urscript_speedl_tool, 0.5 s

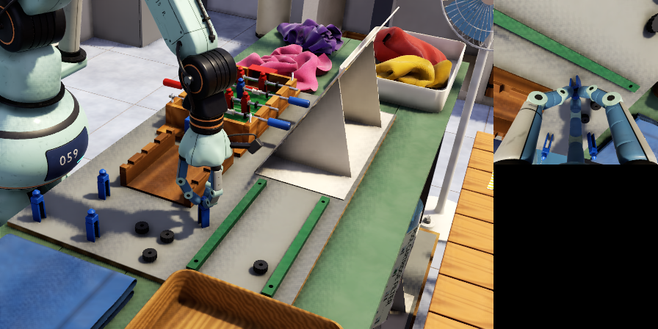R -40 648 943, 0 100 0, -46 0 -89, 9, tips 0 -13 147, 10 6 147, -11 6 147. Base. Camera 726, 3 52 85, 100 -6 0

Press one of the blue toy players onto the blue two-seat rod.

speedl(in_tool([-0.003, -0.003, -0.042, 0.00, 0.00, -0.05]), a=5)
rq_move(255)
set_thumb([0.000, -0.001, 0.002])
set_index([0.005, 0.003, 0.005])
set_middle([-0.004, 0.002, 0.004])
set_base([0.000, 0.000, 0.000])
